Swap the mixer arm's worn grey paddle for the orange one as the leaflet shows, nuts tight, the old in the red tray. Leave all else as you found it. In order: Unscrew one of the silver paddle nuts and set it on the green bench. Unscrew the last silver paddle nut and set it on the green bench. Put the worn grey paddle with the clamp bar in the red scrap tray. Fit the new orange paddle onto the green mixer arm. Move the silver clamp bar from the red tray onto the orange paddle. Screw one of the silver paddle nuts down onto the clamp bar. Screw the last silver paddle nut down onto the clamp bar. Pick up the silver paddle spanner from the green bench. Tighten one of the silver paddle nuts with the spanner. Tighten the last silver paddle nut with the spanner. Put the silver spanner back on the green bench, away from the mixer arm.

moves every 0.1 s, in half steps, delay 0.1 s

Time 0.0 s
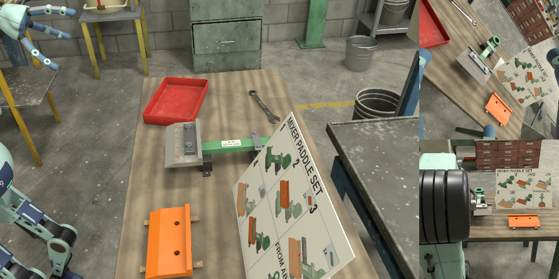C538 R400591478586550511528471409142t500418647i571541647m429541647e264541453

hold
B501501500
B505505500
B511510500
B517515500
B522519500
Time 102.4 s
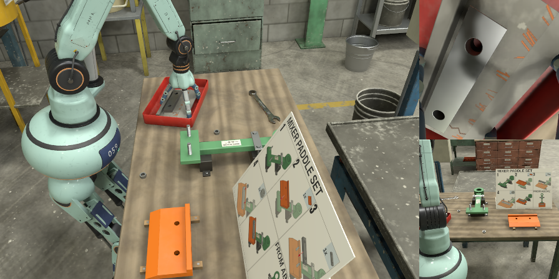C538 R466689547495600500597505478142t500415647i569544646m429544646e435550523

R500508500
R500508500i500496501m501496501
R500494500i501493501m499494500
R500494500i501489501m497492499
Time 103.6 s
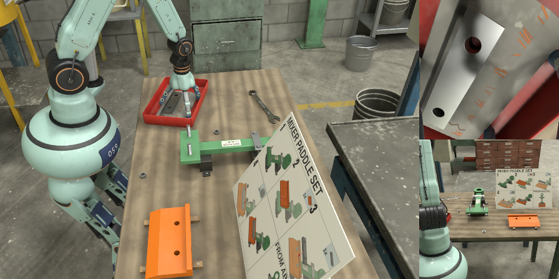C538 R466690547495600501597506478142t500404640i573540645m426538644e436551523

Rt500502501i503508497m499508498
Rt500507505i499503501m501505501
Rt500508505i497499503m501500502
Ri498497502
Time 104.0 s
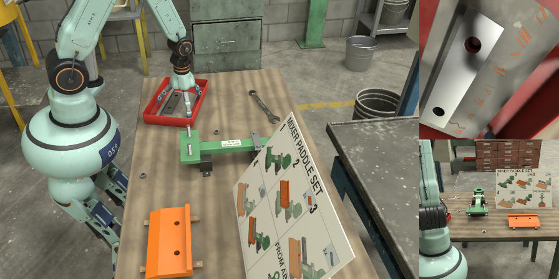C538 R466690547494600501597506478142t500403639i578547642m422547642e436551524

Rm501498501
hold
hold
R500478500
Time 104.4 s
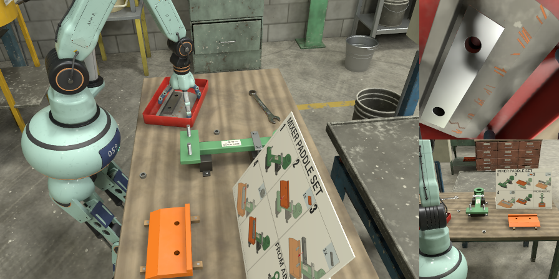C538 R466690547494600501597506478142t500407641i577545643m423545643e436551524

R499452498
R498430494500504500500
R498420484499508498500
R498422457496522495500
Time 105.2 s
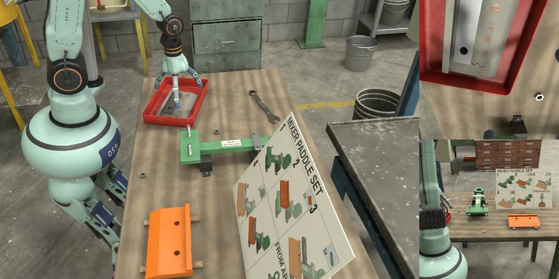C538 R464663525504600497581495442142t500407641i577545643m423545643e407537508

R491448374497564482500
R490450377497562482500
R491450374498564481500
R490452377500564480500
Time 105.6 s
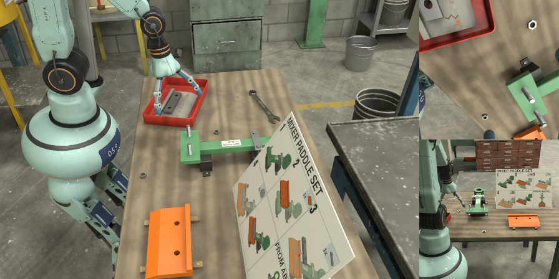C538 R462654502513599494550488414142t500407641i577545643m423545643e392534504

R491454372503566480500
R490462370505566484500
R492474366509566486500
R492492366513566490500
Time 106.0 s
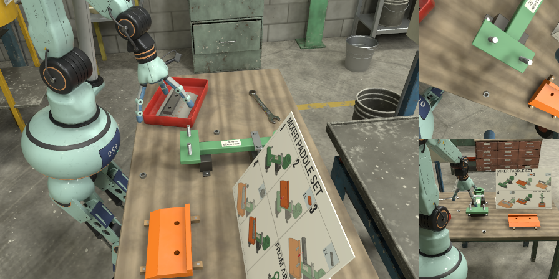C538 R460645475523597490502489401142t500407641i577545643m423545643e382534510

R491506364514566495500
R491520364514566499500
R491532364515566504500
R492540369516566505500
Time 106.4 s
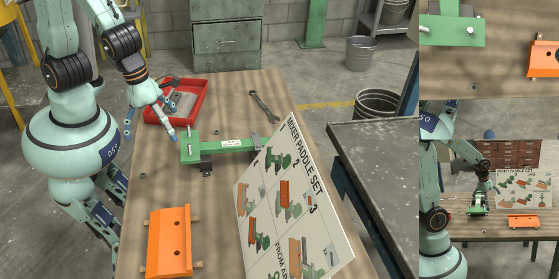C538 R458647447521597491454502411142t500407641i577545643m423545643e395534505

R493542368515566506500
R493542370513564508500
R491544372514564509500
R492544369514566509500
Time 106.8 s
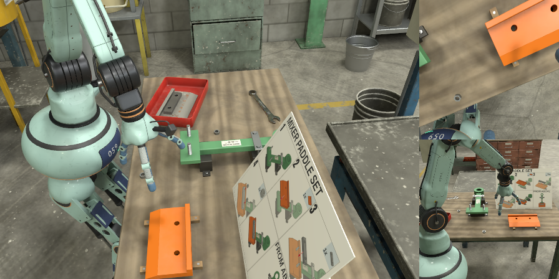C538 R456655420513599496418508443142t500407641i577545643m423545643e410540485

R492544373512566509500
R494548389507558510500
R494550409504546509500
R499552446501528504500
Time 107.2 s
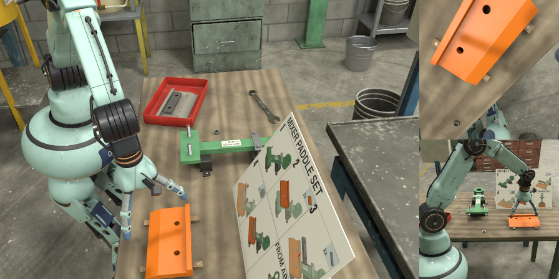C538 R454664395505600501401505486142t500407641i577545643m423545643e418553462

R503550480
R504532499
hold
R500502500
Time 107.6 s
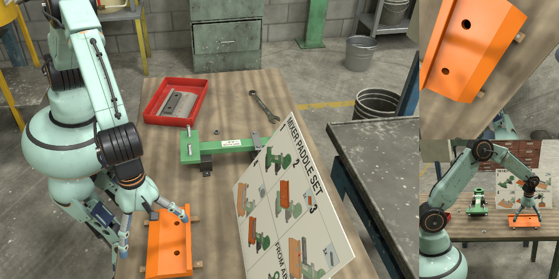C538 R455672390504600501400504494142t500407641i577545643m423545643e421560454

R499500498500500500500
hold
hold
Rt500485489i494496503m506496503
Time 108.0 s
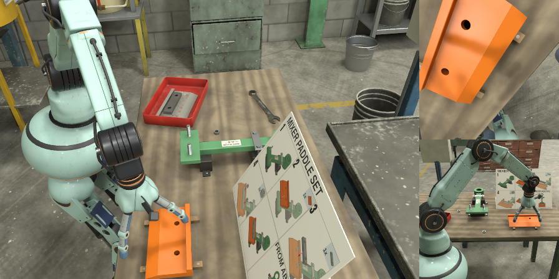C538 R454672390504600501400504494142t500407641i577545643m423545643e421560454

Rt500482486i493495504m507495504
Rm506496503
Rt500494494
hold
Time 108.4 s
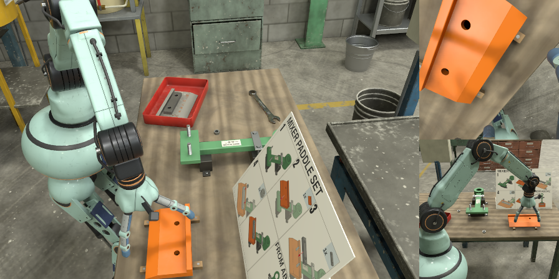C538 R455672390504600501400504494142t500389627i570540647m430540647e421560454

hold
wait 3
R503524500
R504548502
R507564502
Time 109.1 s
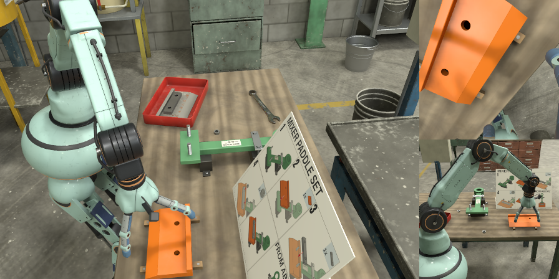C538 R455674390504600500400504494142t500389626i570540647m430540647e422561453

R507564502
R504554502
R503538500
R501528502
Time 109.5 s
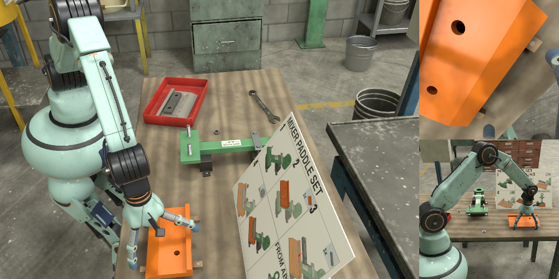C538 R456687391503600501400503494142t500389626i570540647m430540647e425567449

R500526500
R500516500
hold
Ri499500500m502500500
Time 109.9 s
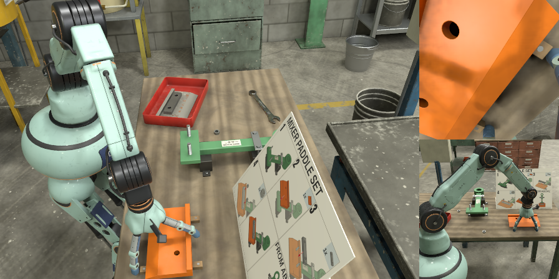C538 R456691391503600500400503494142t500389626i570540647m430540646e426570447

Ri498500500
Rt500503504i497500500m503499501
Rt500516513i496499500
Rt500525518i496499501m504498502
Rt500519514i496498502m505498503
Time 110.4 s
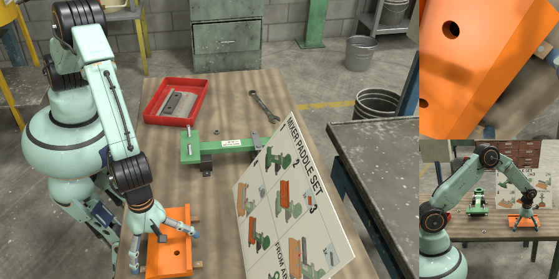C538 R456691391503600500400503494142t500392630i569541646m430541646e426570447

Rt500527514m505497503
Rt500528512i499498503
Rt500528511i499496502m504496502
Rt500528510i501492502m503491502
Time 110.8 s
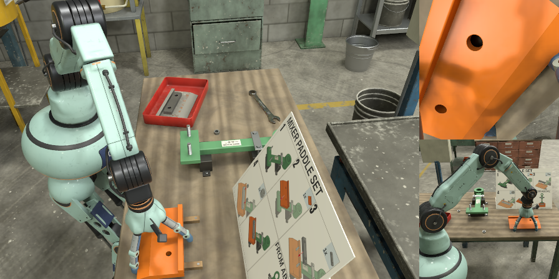C538 R457691391505600500400505494142t500413645i569544647m432545647e426569447

Rt500529509i501487502m501486501
Ri501483502m498484501
Ri502483501m499483501
hold
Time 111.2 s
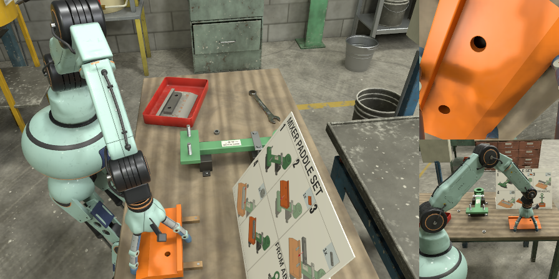C538 R457691390506600500400506493142t500414646i569544646m432545646e426569447

hold
R496502501
R496492501
R497478500
R500460500
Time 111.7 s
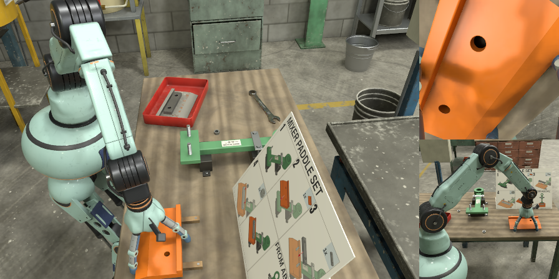C538 R456690391505600500400505494142t500415646i570544646m432545645e425569447

R501436502i500493501m498491502
R500420503i500489501m497486503
R502412509i500483502m498484504
R503414520t500525507i498481504m503481506
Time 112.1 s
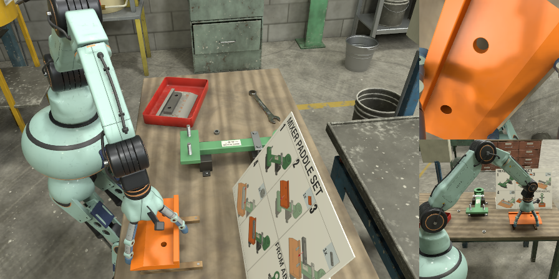C538 R456678391504600500400504494142t500419648i568548645m430548645e423563452

R506426548t500526507i495480504m506479506
R512438576502500499500i493479505
R516452601
R518466617502500499500
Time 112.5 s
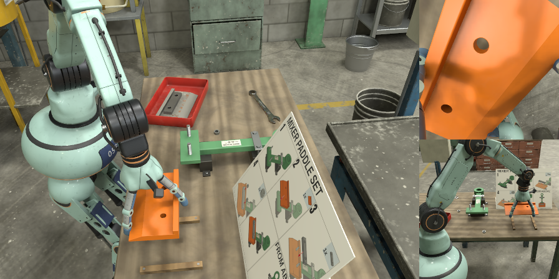C538 R458662401504600500400504494142t500418647i568548645m431548646e420553464

R518474624
R518478627503500498500
R516484628
R517494630
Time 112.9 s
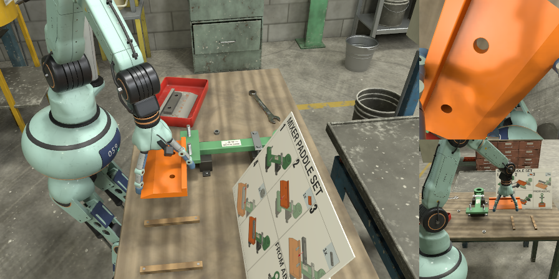C538 R462657426505600500400505494142t500418647i568548645m431548646e415543481

R519502626
R519504626
R516504611
R512506593
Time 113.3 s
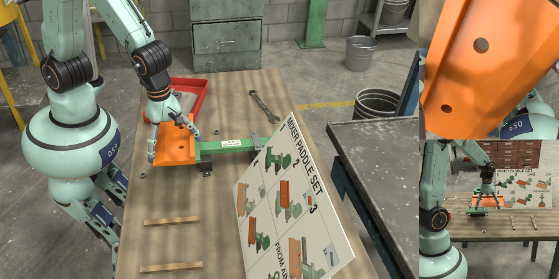C538 R465657453505600500400505494142t500418647i568548645m431548646e410538494

R508512564
R505518534
R504514515
hold
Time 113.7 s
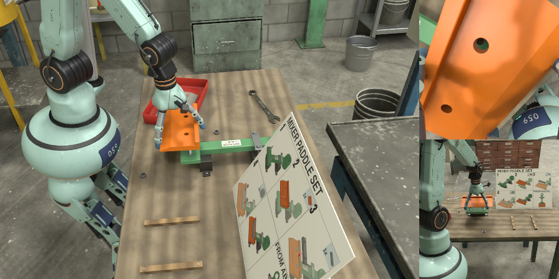C538 R467659468505600500400505494142t500418647i568548645m431548646e409538498

hold
hold
R500500500
R502504499500498497500
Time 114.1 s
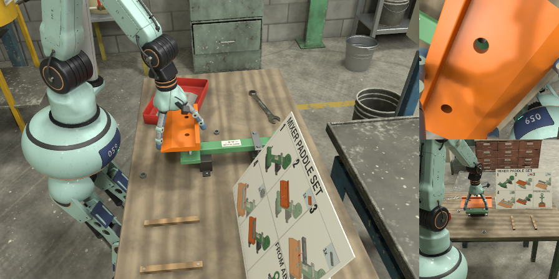C538 R468660469505600501400505494142t500418647i568548645m431548646e409538497

R502508499
R502510499
R502510499
R500508500500500497500
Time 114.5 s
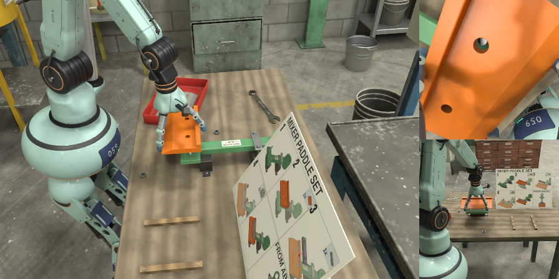C538 R468662468506600501400506493142t500418647i568548645m431548646e411538497

R500508500
R500508500
R500510500
R500510500
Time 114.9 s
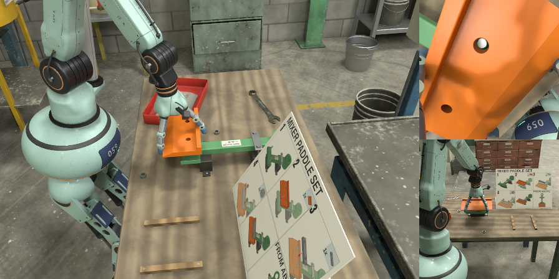C538 R468665468507600501401507493142t500418647i568548645m431548646e412539496

R500510500
R500510500
R500510500
R500508500
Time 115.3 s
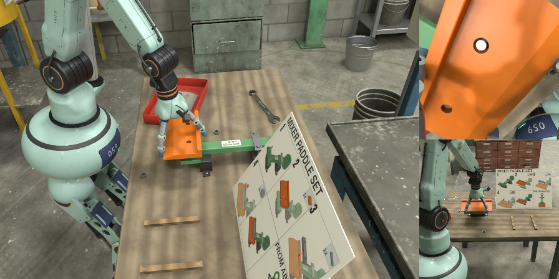C538 R468667468507600501401507493142t500418647i567548645m431548646e414540495

R500508500
R500510500
R500510500
R500510500
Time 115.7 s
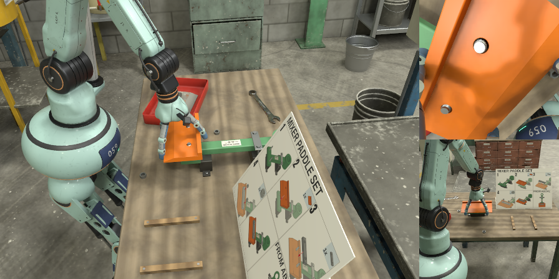C538 R468670468507600501401507493142t500418647i567548645m431548646e416540494

R500510500
R500508500
R500508500
R500510500
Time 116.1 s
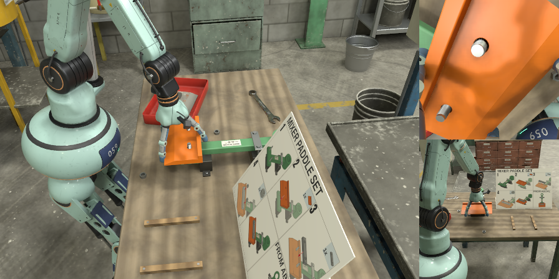C538 R468672468507600502401507493142t500418647i567548645m431548646e418541493

R500510500
R500510500
R500508500
R499506498
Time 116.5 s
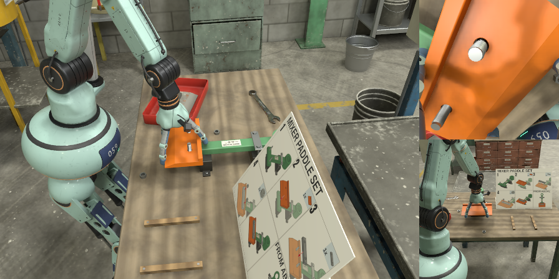C538 R468675468507600501401507493142t500418647i568548645m431548646e420542492

R500498500
hold
hold
hold
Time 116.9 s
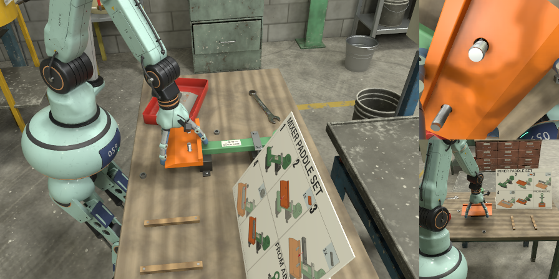C538 R468675468507600501401507493142t500418647i567548645m431548646e420542492

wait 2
Rt500487493i511506494m489506493
Rt500477486i518510489m482509488
R499498498t500479486i518509489m482509488
R499502498t500481485i516506489m486506490
R500502500t500493494i505498498m497498499
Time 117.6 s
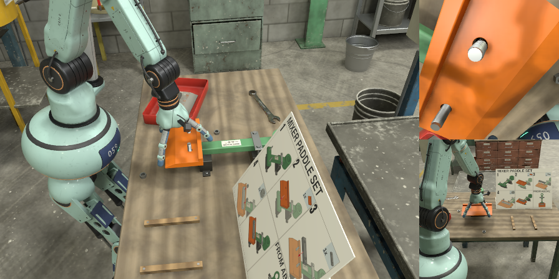C538 R468675468507600501401507493142t500397634i584556636m414556636e420542492

Rt500498499i499494503m502494503
Rt500502502m502495503
Ri497496503m502496502
Rt500501501
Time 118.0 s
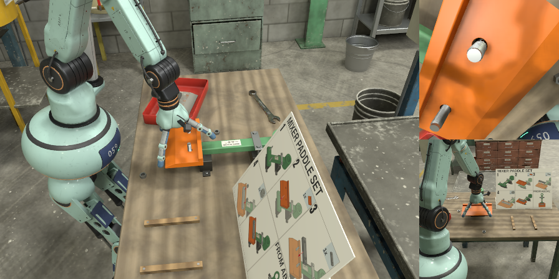C538 R468675468507600502401507493142t500392631i586552636m414552637e420542492

Ri500498501
Rt500501500
hold
R500496500t500517511i480489509m519489509
R498478501t500536515i475486509m524486509
R500456503500498500500
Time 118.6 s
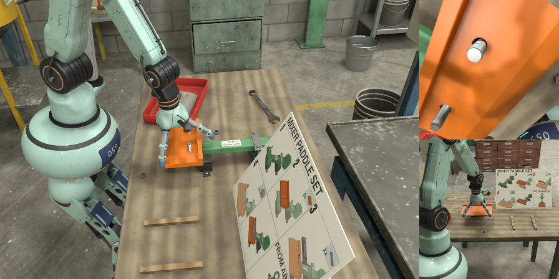C538 R468675468507600502401507493142t500398634i582547640m419547640e419542492

R502436506500492500500i485489503m502497503
R501428514500484503500t500499502i489492501
R498442537498464504500t500491501i490493500m495503500
R497458560496440505500t500491500i490494500
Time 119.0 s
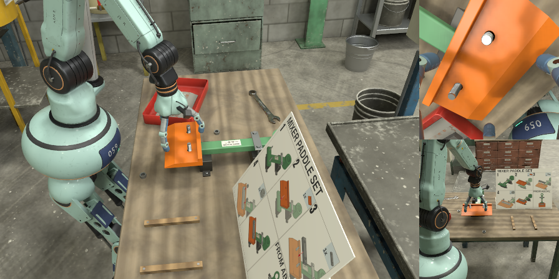C538 R468662470507600502401507487130t500427647i558534647m431540647e410538497

R497470572498426507500i490494500m499500500
R494474579500420507500i489494500m499500500
R494476582502418506500i490494500
R494476582502416506500i490494500
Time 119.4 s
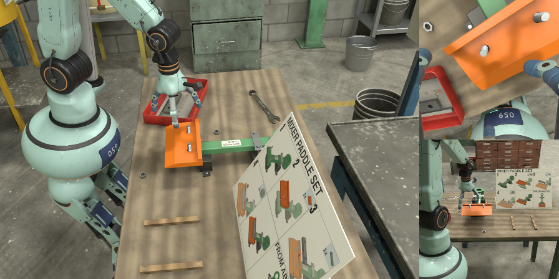C538 R467655484501600501420502440128t500419647i546526647m429541647e403536502

R494480579505418506500i490494500
R496486581506418508500t500502500i497498500m501500500
R497496580508420507500t500511502i491495498m513493504
R494506579508420507500t500506500i496498500m504498500
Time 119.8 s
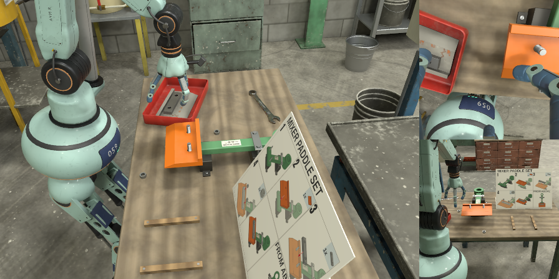C538 R466650502495600502471500404119t500419647i535520647m429541647e400535504

R494516579509418506500t500513499i496498500m508495499
R496526581511418504500t500512499m505497498
R494534582512418506500t500513499m507496498
R494540579514420505500t500512499m508495499
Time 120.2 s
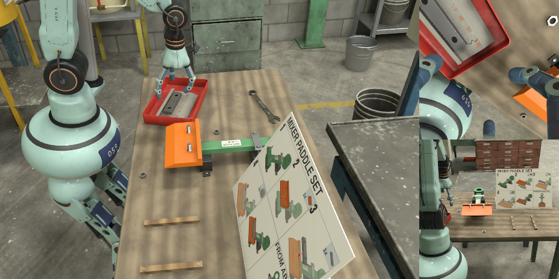C538 R465653519489599502532505405097t500434647i530517646m440535648e406536506

R496542581516418505500t500512499m509495499
R494542579516420505500t500511500m510494500
R496538571515430504500t500509500m511494500
R495534564515436504500t500512500m511494500
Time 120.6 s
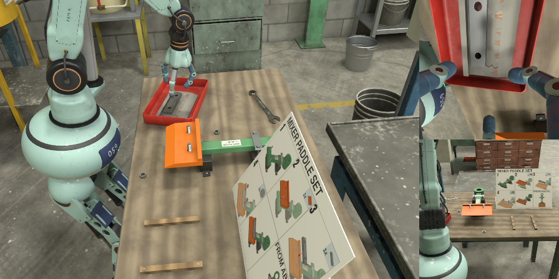C538 R463663538482598503583517447077t500451646i530517646m452528646e419541513

R497526550512450503500t500512500m511494500
R498520534508466501500t500510500m510494500
R499510518506482501500t500505500m510494500
Rt500507498i491495497m509495498
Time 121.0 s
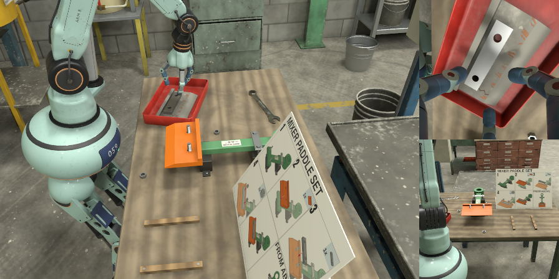C538 R463667547479598504595521476060t500463646i530517646m463521647e423543516

Rt500518494i477487491m521488492
Rt500503500i497498500m504498500
R500504500t500494502i509505503m496502502
R493516500m491505504
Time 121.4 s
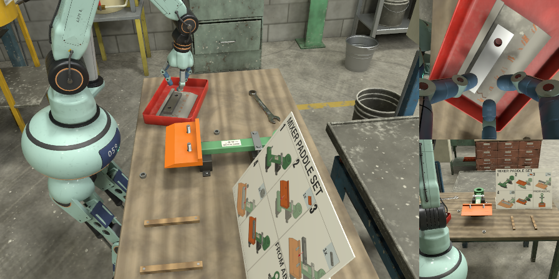C538 R463668547479598504595522479033t500474644i519511643m477513644e424543517

R487530500
R483546500
R483556500500502500500
R487556500
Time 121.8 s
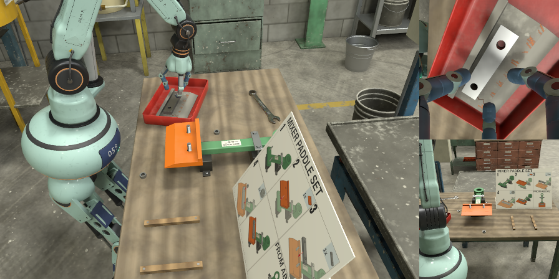C538 R460674547479598504595522479052t500466646i529517646m471517646e427545518

R494546499
R500526500
hold
hold
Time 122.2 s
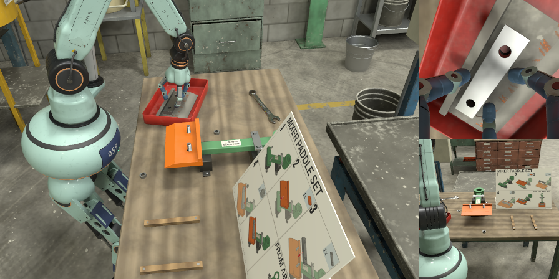C538 R459683548479598505595522478052t500466646i530517646m471517646e433549521

hold
R500502500
R500508500
R500512500
